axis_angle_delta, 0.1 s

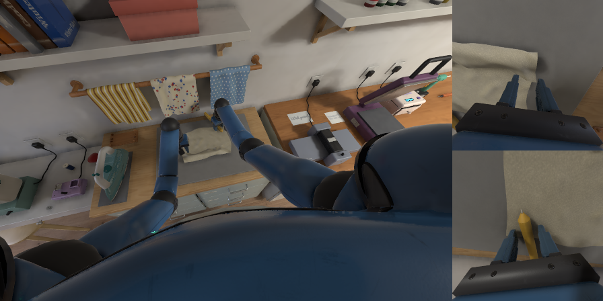R 687 -104 885, 19 8 -98, -40 92 0, 42. L 542 126 917, 0 0 -100, 0 100 0, 36. Base. Camera 94 -15 1663, 47 -11 -88, -23 -97 0

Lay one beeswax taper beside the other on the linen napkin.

right position: -0.1 0.0 -0.1; rotation: -0.04 -0.98 0.20 0.5
left position: 0.0 0.0 0.0
base: 0.0 0.0 0.0
